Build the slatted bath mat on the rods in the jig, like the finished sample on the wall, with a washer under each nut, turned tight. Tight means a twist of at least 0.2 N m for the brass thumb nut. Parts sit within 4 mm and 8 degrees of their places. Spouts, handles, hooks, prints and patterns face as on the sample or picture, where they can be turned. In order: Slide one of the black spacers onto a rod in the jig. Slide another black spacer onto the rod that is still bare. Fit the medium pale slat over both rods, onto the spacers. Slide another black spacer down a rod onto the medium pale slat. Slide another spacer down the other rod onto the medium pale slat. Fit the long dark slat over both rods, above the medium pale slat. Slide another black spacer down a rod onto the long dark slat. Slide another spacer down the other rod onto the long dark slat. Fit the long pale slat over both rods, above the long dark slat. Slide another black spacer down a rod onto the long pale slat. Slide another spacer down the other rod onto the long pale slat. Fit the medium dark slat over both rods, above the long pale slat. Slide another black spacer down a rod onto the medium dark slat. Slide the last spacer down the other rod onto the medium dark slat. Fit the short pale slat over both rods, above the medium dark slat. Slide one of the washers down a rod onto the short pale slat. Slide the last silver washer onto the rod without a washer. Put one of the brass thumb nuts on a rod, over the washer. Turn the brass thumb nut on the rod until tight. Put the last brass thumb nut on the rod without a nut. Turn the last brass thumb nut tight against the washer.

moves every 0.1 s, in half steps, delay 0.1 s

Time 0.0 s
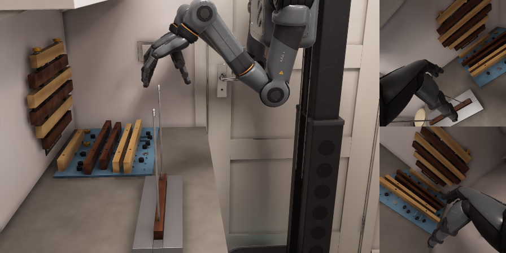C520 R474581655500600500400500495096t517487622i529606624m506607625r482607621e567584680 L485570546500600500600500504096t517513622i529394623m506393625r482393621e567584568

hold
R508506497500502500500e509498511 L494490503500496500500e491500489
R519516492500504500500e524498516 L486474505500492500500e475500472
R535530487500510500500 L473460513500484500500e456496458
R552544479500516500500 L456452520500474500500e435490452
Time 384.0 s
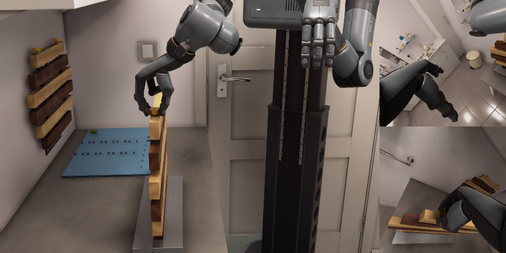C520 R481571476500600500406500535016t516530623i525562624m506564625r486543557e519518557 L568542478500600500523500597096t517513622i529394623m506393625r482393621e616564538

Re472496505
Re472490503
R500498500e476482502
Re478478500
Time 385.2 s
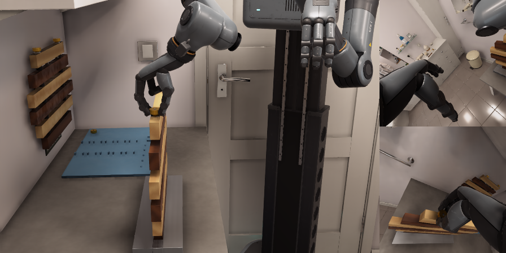C520 R481571476499600500407499536016t517530623i525562624m506565625r486543557e507505557 L568542478500600500523500597096t517513622i529394623m506393625r482393621e616564538

R502498500500520498500
R504498502500510500500
R502498502m500484492
hold
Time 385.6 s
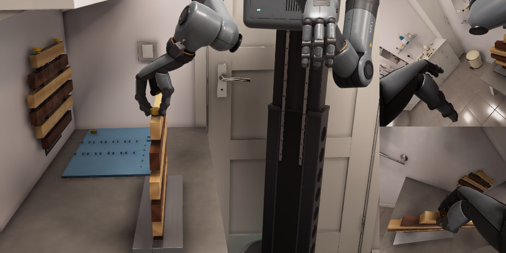C520 R481571476500600500410500544016t516530623i525562624m506565625r486543557e517507554 L568542478500600500523500597096t517513622i529394623m506393625r482393621e616564538

hold
hold
hold
R502498502500490500500t506517495i499493498m500489496
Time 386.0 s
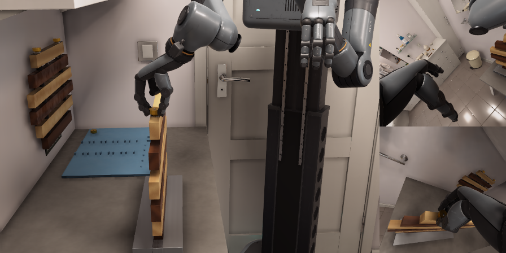C520 R481571476500600500410500544016t516530623i525562624m506565625r486543557e517507554 L568542478500600500523500597096t517513622i529394623m506393625r482393621e616564538

R502496502500480500500t502505499i500498500m500496499
R500496502498482500500t500499500i500501500m500501500
R500498500500488500500t499499500i500501500
R502498500500492500500t499499500i500502500m500502500
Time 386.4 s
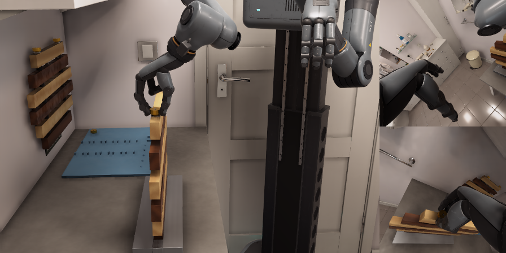C520 R481571476500600500406500533020t517528623i525563624m506566625r486543557e506503557 L568542478500600500523500597096t517513622i529394623m506393625r482393621e616564538

R502498500500494500500t500498500i500502500m500502500
R498496500500496500500t500494500i501506500m500506500r500499502
R494498501500496500500t500492500i501510500m500508499r500499505
Ri501508500m500506499r500499505
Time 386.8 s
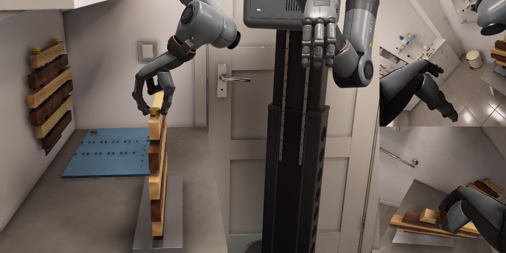C520 R481570476499600500404500529029t516524623i525568624m506571625r487542558e504502558 L568542478500600500523500597096t517513622i529394623m506393625r482393621e616564538

Rt501497500m500502499r500499505
Ri500501500m500499500r500499505
Rr500499504
hold
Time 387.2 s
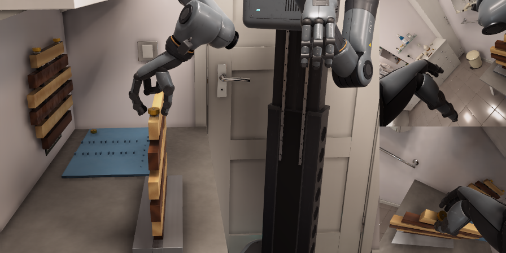C520 R480571476500600500404500528038t517520623i526574624m506575624r487541565e503502558 L568542478500600500523500597096t517513622i529394623m506393625r482393621e616564538

hold
R498488500500494500500
R498476500500488500500
R500468500500480498500
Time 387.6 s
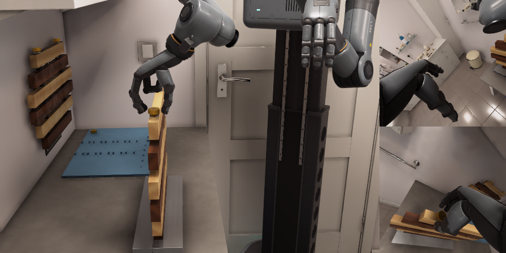C520 R480569476499600500403499525038t517520623i526574624m506574624r487541566e502501559 L568542478500600500523500597096t517513622i529394623m506393625r482393621e616564538

R500466502500472498500
R500470502500472500500
R500478502500476500500
R500486500500482500500
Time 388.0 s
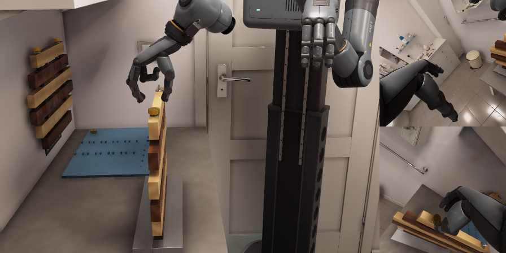C520 R480562476500600500400500506038t517520623i526574624m506574624r487541566e494495563 L568542478500600500523500597096t517513622i529394623m506393625r482393621e616564538

R500490498500488500500
Re496488504
hold
hold
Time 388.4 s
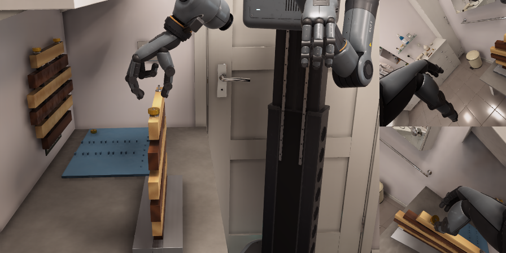C520 R480561476500600500400500498038t517520623i526574624m506574624r487541566e491492565 L568542478500600500523500597096t517513622i529394623m506393625r482393621e616564538

hold
hold
Re492526505 Le498500500
Re491552507
R498502502e493562509
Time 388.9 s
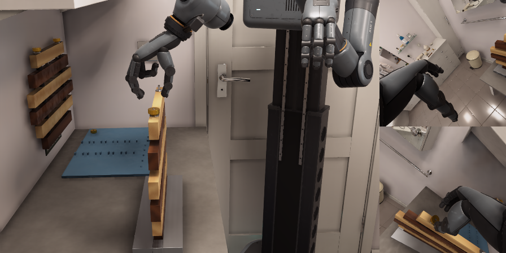C520 R480561476500600500400500498038t517520623i526574624m506574624r487541566e491494565 L568542478500600500523500597096t517513622i529394623m506393625r482393621e616564538

Re499562508
Re505560508
R500502502e511560505
Re516558503
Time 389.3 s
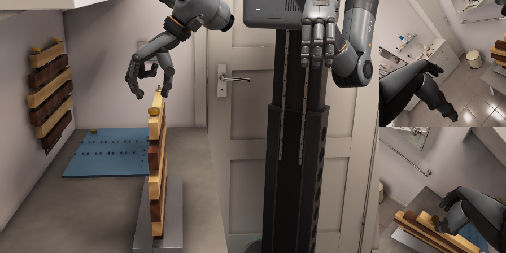C520 R480561476500600500400500498038t517520623i526574624m506574624r487541566e490507567 L568542478500600500523500597096t517513622i529394623m506393625r482393621e616564538

Re522554502
Re528550499
R500502502e532548499
R500502502500502500500e536542497
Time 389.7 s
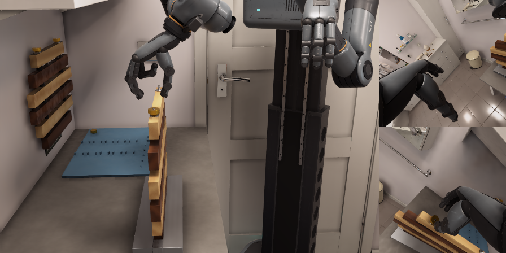C520 R480560476500600500400500498038t517520623i526574624m506574624r487541566e495519567 L568542478500600500523500597096t517513622i529394623m506393625r482393621e616564538

R500502502e524526498
hold
hold
R489502513m500499500
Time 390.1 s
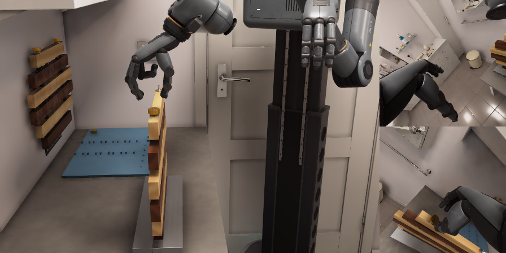C520 R480561476500600500400500499038t517520623i526574624m506574624r487541566e500525567 L568542478500600500523500597096t517513622i529394623m506393625r482393621e616564538

R477506532500502500500t500503500i500499500
R461514554500504500500t500507499i500497499m500497499r500500498
R448518571500504500500t500501500i500499500m500499500r500500501
R439520582500506500500t500498500m500501500
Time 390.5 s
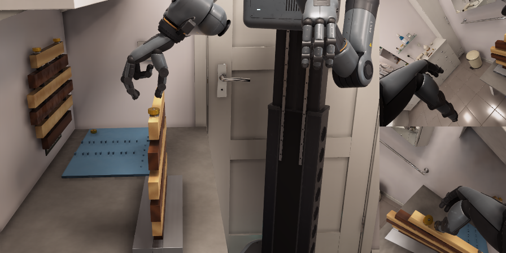C520 R476562483500600500400500500034t517523623i526573624m506573624r487541566e495529573 L568542478500600500523500597096t517513622i529394623m506393625r482393621e616564538

R437520584500506500500
R440522586502508500500e457526576
R440524586502508500500e461520576
R442526586502508500500e467520577
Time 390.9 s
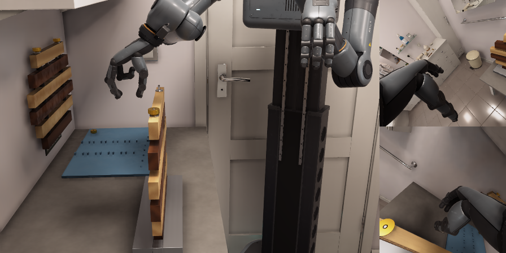C520 R462567501500600500400500505036t517521623i526573624m506573624r487541567e484537590 L568542478500600500523500597096t517513622i529394623m506393625r482393621e616564538

R442528586500510500500e473518579
R444528588500510500500
R446530587502510500500
R448532587502510500500
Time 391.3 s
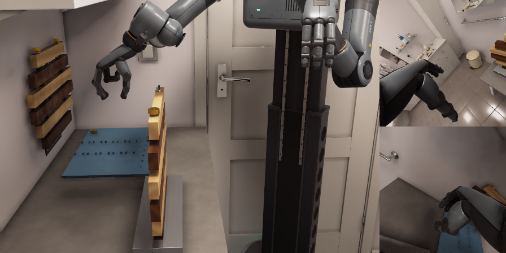C520 R449573521500600500401500512036t517521623i526573624m506574624r487541567e478541608 L568542478500600500523500597096t517513622i529394623m506393625r482393621e616564538

R450534587500510500500
R452538589500508500500e493500581
R454540591500508500500e495496581
R458542590500508500500e501498578
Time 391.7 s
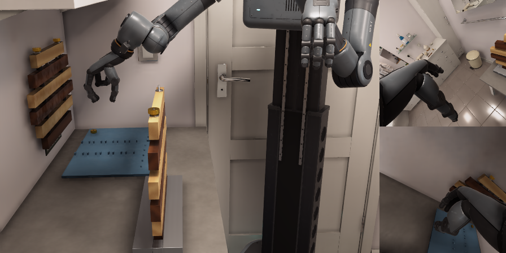C520 R438581540500600500402501519036t517521623i526573624m506574624r487541567e476543625 L568542478500600500523500597096t517513622i529394623m506393625r482393621e616564538

R462544590500508500500e507498574
R466546589502510500500e510494569
R468548589502510500500e512492567
R470548591500510502500
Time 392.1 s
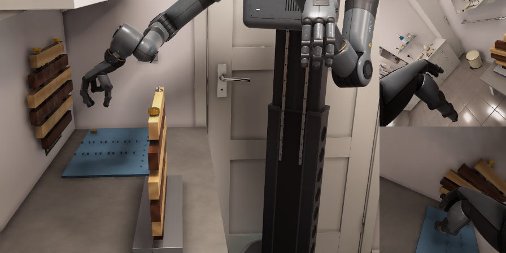C520 R430591560501600500403501525036t517521623i526573624m506574624r487541567e478542642 L568542478500600500523500597096t517513622i529394623m506393625r482393621e616564538

R470546593500510502500
R468544593500508500500
R468544593500508500500
R470542593500510500500e515482551
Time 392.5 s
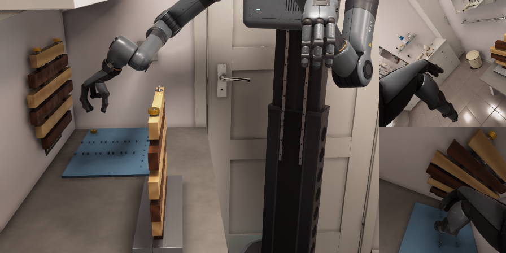C520 R423601580501600500405501532036t517521623i526573624m506574624r487541567e481540656 L568542478500600500523500597096t517513622i529394623m506393625r482393621e616564538

R471542595500510500500
R471540595500510502500
R473540595502510502500
R471538595502510500500
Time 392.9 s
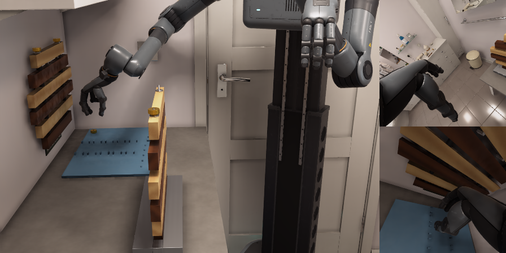C520 R416611601501600500408501539036t517521623i526573624m506574624r487541567e485537667 L568542478500600500523500597096t517513622i529394623m506393625r482393621e616564538

R471536595500510500500e513486527
R473536597500508502500e512486525
R471536597500508502500e514492521
R473536597500508500500e511498515
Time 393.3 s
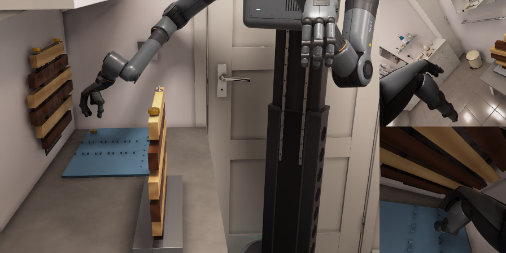C520 R409619623501600500411500545036t517521623i526573624m506574624r487541567e489534673 L568542478500600500523500597096t517513622i529394623m506393625r482393621e616564538

R473536597500508500500e509500511
R473536597500508500500e509502505
R473536595500506502500e506508499
R471536595500506502500e501512494
